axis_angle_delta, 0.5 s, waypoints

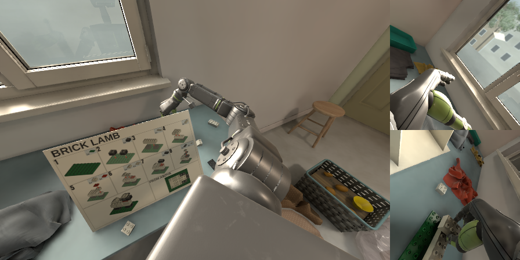R 490 -488 810, 24 -14 -96, 49 87 0, 13, tips 15 28 124, 15 67 125, 7 45 63, -10 42 56, -22 42 51. L 511 202 1087, 62 -77 -12, -78 -63 -2, 96, tips 15 12 123, 21 -106 124, 4 -106 125, -13 -107 122, -28 -104 102. Head -59 44. Camera 64 -72 1283, 37 -61 -70, -86 -52 0

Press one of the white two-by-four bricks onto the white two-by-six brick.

right position: 0.2 0.0 -0.4; gripper: 0.0; thumb: 0.4 3.5 -1.5; index: 0.7 -3.5 -1.6; middle: 0.0 0.0 0.0; ring: 0.0 0.0 0.0; little: 0.0 0.0 0.0
left position: 0.0 0.0 0.0
